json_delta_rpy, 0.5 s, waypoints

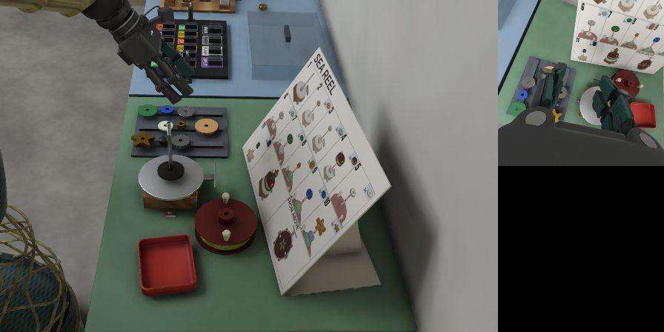R 580 182 210, 59 17 -79, 29 -96 1, 59. Camera 926 -758 881, -15 73 -67, 97 25 6

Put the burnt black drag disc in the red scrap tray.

{"arm": {"position": {"x": 19.4, "y": -90.0, "z": 17.3}, "rotation": {"roll": -0.2, "pitch": 0.0, "yaw": -0.5}, "grip": 0.57}}
